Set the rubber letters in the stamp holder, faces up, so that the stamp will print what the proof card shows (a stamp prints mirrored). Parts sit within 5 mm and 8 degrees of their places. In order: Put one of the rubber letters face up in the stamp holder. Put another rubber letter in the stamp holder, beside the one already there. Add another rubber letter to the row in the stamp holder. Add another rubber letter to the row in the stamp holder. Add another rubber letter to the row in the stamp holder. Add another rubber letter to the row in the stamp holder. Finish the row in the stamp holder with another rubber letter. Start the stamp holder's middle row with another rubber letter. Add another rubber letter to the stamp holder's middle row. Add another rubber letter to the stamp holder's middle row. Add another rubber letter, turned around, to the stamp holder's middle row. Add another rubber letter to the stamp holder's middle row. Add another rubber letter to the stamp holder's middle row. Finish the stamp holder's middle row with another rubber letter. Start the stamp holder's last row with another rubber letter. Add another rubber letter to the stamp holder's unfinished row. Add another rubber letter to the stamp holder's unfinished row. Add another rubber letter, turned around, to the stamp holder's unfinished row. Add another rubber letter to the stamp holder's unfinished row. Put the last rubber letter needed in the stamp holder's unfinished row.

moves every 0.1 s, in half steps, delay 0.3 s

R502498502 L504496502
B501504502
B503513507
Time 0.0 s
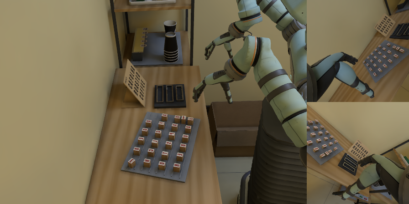C538 R553661526500600500403500525081t513490603i518589604m503590605e590608593 L532643436500600500597500475081t513510603i518411604m503411605e584633370

B506525513
B509536520
B512546525
B513553529
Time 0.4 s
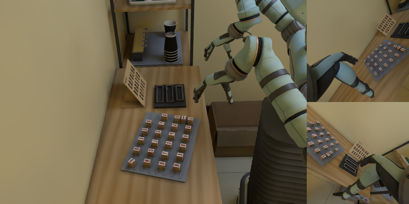C538 R550661520500600500403500522081t513490603i518589604m503590605e585608587 L532642430500600499597500477081t513510603i518411604m503411605e583633364

R502496496 B514558531
L506496499 B514560532
B513558531
B512554529
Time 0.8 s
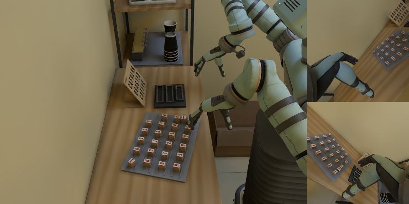C538 R536661489500600500401500514081t513490603i518589604m503590605e566608560 L525643398500600500599500485081t513510603i518411604m503411605e584633338

B512548526
B510539522
B507528516
B504517509
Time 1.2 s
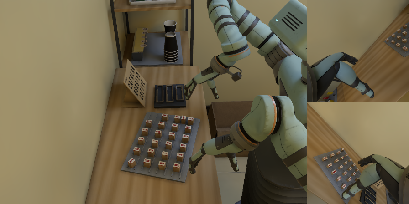C538 R526661456500600501400500505081t513490603i518589604m503590605e548608530 L523643364500600501600500494081t513510603i518411604m503411605e586633310

hold
hold
hold
hold
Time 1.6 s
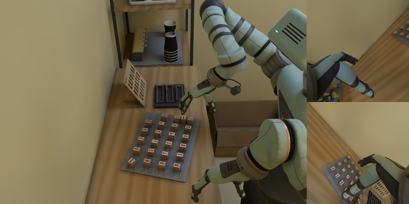C538 R523661444500600501400500502081t513490603i518589604m503590605e543608520 L523643352500600501600500497081t513510603i518411604m503411605e588632301

hold
hold
hold
hold
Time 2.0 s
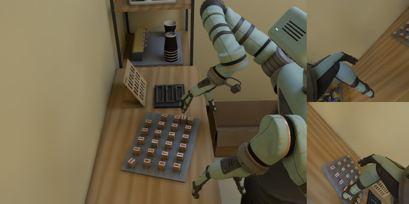C538 R523661445500600500400500502081t513490603i518589604m503590605e543608519 L523643353500600500600500497081t513510603i518411604m503411605e588633301

hold
hold
R502494500 L504494500
R504480500e512474499 L506480499e510476501
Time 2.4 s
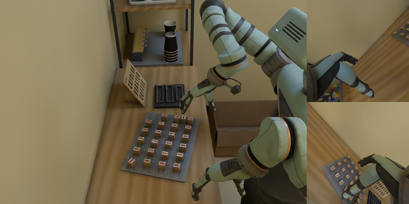C538 R523661445500600500400500502081t513490603i518589604m503590605e543608519 L523643353500600500600500497081t513510603i518411604m503411605e588633301

R506462501500500502500e524448499 L508460501500500502500e521448504
R508448503e528438501 L510448503e527430505
R506444503e526442501 L508446503e525424507
R502448504e522448499 L502448504e525424509
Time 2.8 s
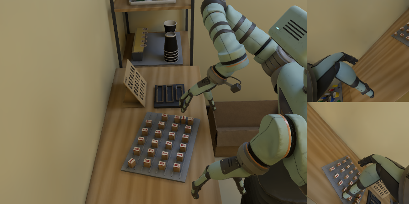C538 R523657445500600501400500502081t513490603i518589604m503590605e546602519 L523639353500600500600500497081t513510603i518411604m503411605e590628301

R496460502e516456500 L498458502e523430509
R496470502e512460499 L496468500e521436508
R498480502e508462497 L496478500500500500500e521438506
R500492502500500498500e504480498 L500492502
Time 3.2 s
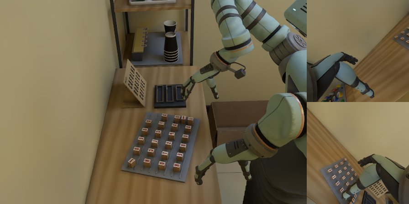C538 R524646445499600501400499502081t513490603i518589604m503590605e551590519 L524628353500600500600500497081t513510603i518411604m503411605e596612303

L502498502500500500500
L500498502
hold
hold
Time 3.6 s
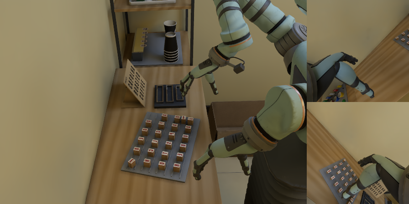C538 R523644445501600501400501502081t513490603i518589604m503590605e552585518 L524626353500600500600500497081t513510603i518411604m503411605e598604304

hold
R508500497496500498500
R513508488489500491500
R519518478482500482500e488518501
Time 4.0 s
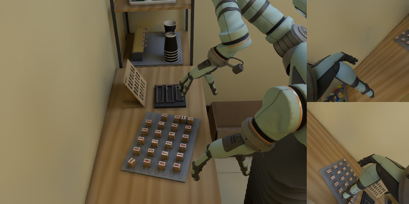C538 R523644445501600500400501502081t513490603i518589604m503590605e553585518 L523626353500600500600500497081t513510603i518411604m503411605e598604304

R528524466473502473500e486522502
R541526455465506464500e479534507
R554524443456508453500e475546507
R562516432447512442500e473556509
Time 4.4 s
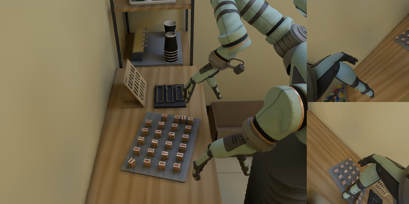C538 R527648439513598487401514502081t513490603i518589604m503590605e550588519 L523626353500600500600500497081t513510603i518411604m503411605e598604304

R565500424437520431500e473564513
R565476420432530420500e473574513
R553450423428538406500e476584519
R532424430425544392500e480594520
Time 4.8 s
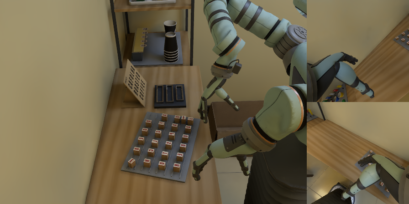C538 R541651423547572449416554498081t513490603i518589604m503590605e544600520 L523626353500600500600500497081t513510603i518411604m503411605e598605304

R497402444423552378500e486600520
R454390467424558368500e492608521
R409392497425560362500e500614520
R370406528422560356500e508614517
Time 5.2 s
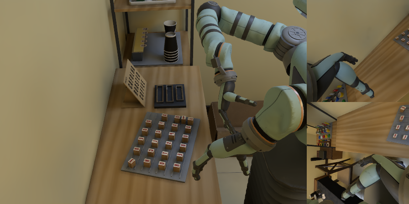C538 R547633406547488413474593474081t513490603i518589604m503590605e540618524 L523626353500600500600500497081t513510603i518411604m503411605e598604304

R342430561418560355500e516610512
R330464593417556359500e519610508
R331502617415554365500e522604501
R345538635412554372500e526598495
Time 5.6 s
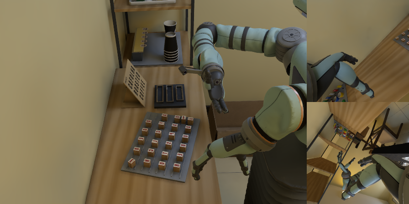C538 R517611411459434438537550422081t513490603i518589604m503590605e542640527 L523626353500600500600500497081t513510603i518411604m503411605e598604304

R369570649411556380500e531592492
R399602651414556387500e535586490
R433626647417556395500e537580488
R464640639422558403500e539574487
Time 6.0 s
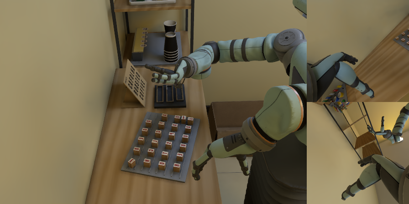C538 R478624447400500505496454411081t513490603i518589604m503590605e547660528 L523626353500600500600500497081t513510603i518411604m503411605e598605304

R493644628431558412500e541566487
R516640613440556421500e541560487
R534628599449552430500e541552487
R546614585458548437500e539546489
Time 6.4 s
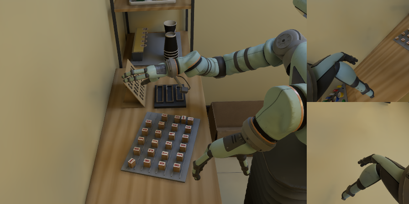C538 R472653473427565521434441453081t513490603i518589604m503590605e556676527 L523626353500600500600500497081t513510603i518411604m503411605e598605304

R553598572465544446500e535538490
R552582562474538455500e531532490
R548566551481532462500e525526491
R543552539484526470500e521520493
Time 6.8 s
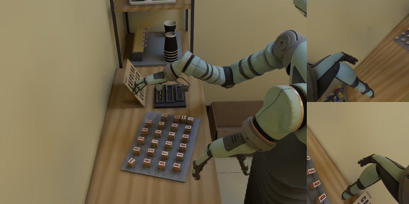C538 R484683493477597509403476503081t513490603i518589604m503590605e566687525 L523626353500600500600500497081t513510603i518411604m503411605e598604304

R534536530489520477500
R522522519494512485500
R511510509497506492500
R504500503
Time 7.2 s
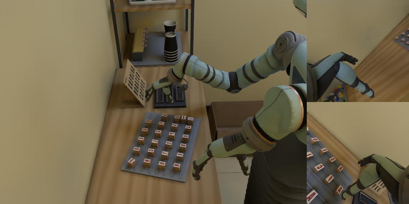C538 R493694501498600500402498522081t513490603i518589604m503590605e571692524 L523626353500600500600500497081t513510603i518411604m503411605e598604304

hold
hold
hold
hold
hold
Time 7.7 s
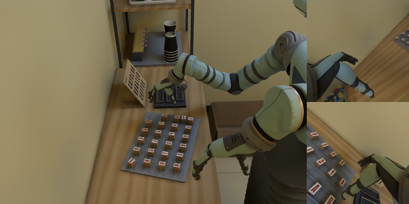C538 R494695501500600500403500524081t513490603i518589604m503590605e572692523 L523626353500600500600500497081t513510603i518411604m503411605e598604304

R504496502
R504494502
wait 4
Ri499500500m500489500
Ri497500500m500467492
Ri496500500m501453473
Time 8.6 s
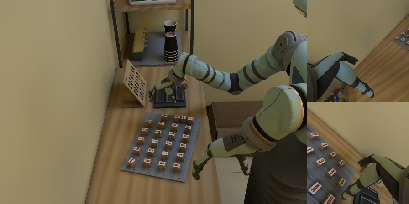C538 R494694502500600500403500524081t513490603i518589604m503590605e572692523 L523626353500600500600500497081t513510603i518411604m503411605e598604304

Ri496500500m502461461
Rm502480467
hold
Rm500499493
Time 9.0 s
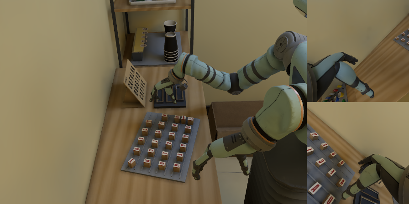C538 R494694502500600500403500524064t513490603i514589604m504542581e572692523 L523626353500600500600500497081t513510603i518411604m503411605e598604304

Rm500500498
Rt500504501i500495501
R502498502502500500500t500510501i500490501
R502500502t500512501i500488500
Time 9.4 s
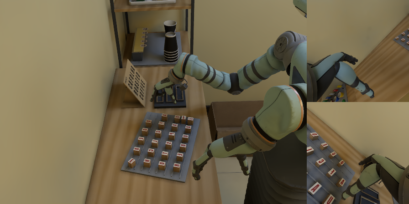C538 R494694502500600500403500524060t513489603i513588604m505537563e572692523 L523626353500600500600500497081t513510603i518411604m503411605e598604304

R502504502t500513500i500491499
R504508502t500512500i500491499
R504510502t500512500i500489500
R502512502500502500500t500503500i500497500
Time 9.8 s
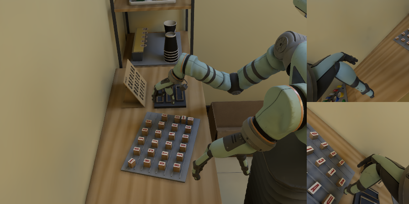C538 R494695502500600501403500524041t513502605i513574605m505537563e572692523 L523626353500600500600500497081t513510603i518411604m503411605e598604304

R502514502t501514498i501486498m500500498
R504516502t500501500i500497500m500500499
R504516503t500503500i500497500m500500501
R504514503500502502500t500506499i500494499m500500501
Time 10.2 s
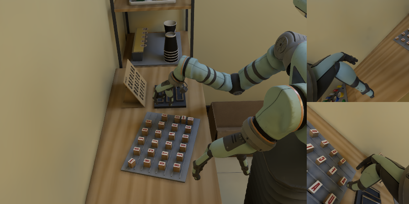C538 R495698502500600501403500524025t513513604i513564605m505537562e574693524 L523626353500600500600500497081t513510603i518411604m503411605e598604304

R502514502t501522495i502478494m500500498
R502514502t499500500i500501500m499500500
R504514502i499509502m500500501
R504514502t499489502
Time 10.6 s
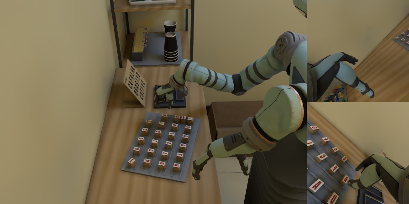C538 R495702502500600501403499525009t513523603i513553603m505537562e576694524 L523626353500600500600500497081t513510603i518411604m503411605e598604304

R502514502498502500500
R502512502
R502510502
R502508502
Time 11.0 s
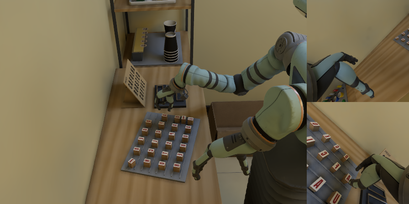C538 R495706502500600500403500526019t512517604i513561605m505536563e578695525 L523626353500600500600500497081t513510603i518411604m503411605e598604304

hold
hold
hold
R502506500
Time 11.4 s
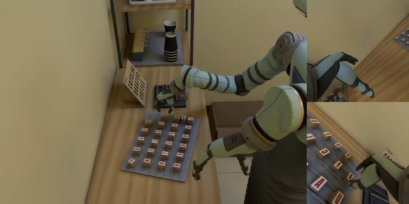C538 R495708502500600500403500526020t512517604i513562605m505537563e579696525 L523626353500600500600500497081t513510603i518411604m503411605e598604304

R502514500
R502520500
R502524502
R502520502
R502512502
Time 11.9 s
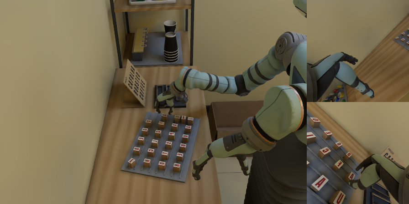C538 R495711502500600500403500526020t512517604i513562605m505537563e581696525 L523626353500600500600500497081t513510603i518411604m503411605e598604304

R502504500
hold
hold
hold
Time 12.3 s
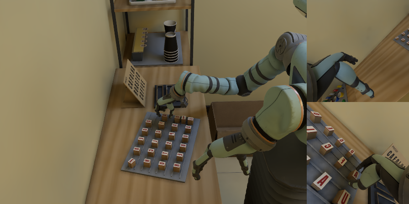C538 R495715502500600500403500526020t512517604i513562605m505537563e582697525 L523626353500600500600500497081t513510603i518411604m503411605e598604304

Rt500505500i500495500
R502498502
Rt500505500i500495500
Rt500504500i500495500
R502498500t500503500i500495500
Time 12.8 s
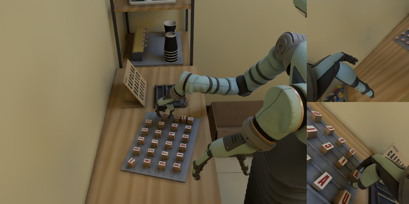C538 R495715502500600500403500526015t512520604i513558605m505537563e582697525 L523626353500600500600500497081t513510603i518411604m503411605e598604304

Rt500504500i500495500
Rt501504499i501495498
Rt502515495i503484494m500500498
R502494502t503525490i505475489m500500497
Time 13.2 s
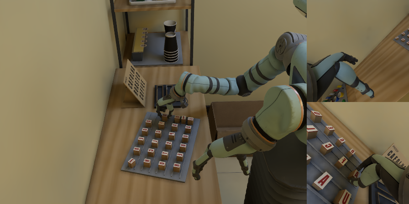C538 R495715502500600500403500526011t512523604i512555606m505537563e582697525 L523626353500600500600500497081t513510603i518411604m503411605e598604304

R502484502t503528488i505474488
R502468500i505474488m500500497
R502454500
R501448506m500500497
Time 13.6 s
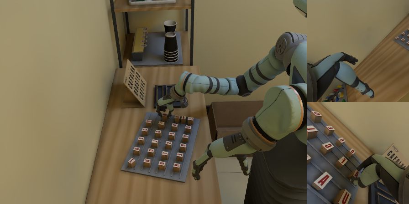C538 R495713502500600500403500526008t513525604i513553605m505537560e582697525 L523626353500600500600500497081t513510603i518411604m503411605e598604304

R499450512502498500500i505473487
R496466531502492500500
R492482551500488500500m500500497
R491490574500484500500
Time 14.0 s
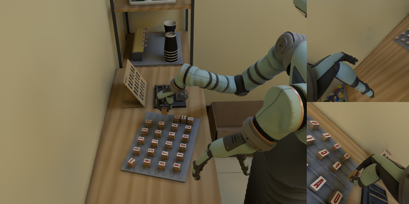C538 R495704503500600501403500525008t513525604i513553605m506537557e578695525 L523626353500600500600500497081t513510603i518411604m503411605e598604304

R489496590500480500500
R487496590500478500500m500501498
R489496580500480500500
R493500559500486502500
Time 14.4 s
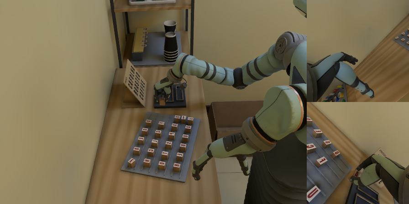C538 R493702518500600501401500513008t513525604i513553605m506537554e580690535 L523626353500600500600500497081t513510603i518411604m503411605e598604304

R496504537500492502500
R498510518
R501512506
R502510502
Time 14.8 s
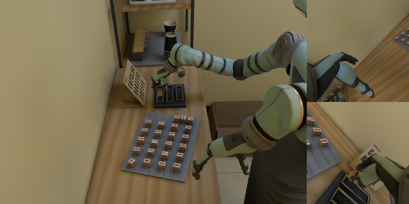C538 R491703532500600500400500501008t513525604i513553605m506538553e582685541 L523626353500600500600500497081t513510603i518411604m503411605e598604304

R502504500
hold
hold
hold
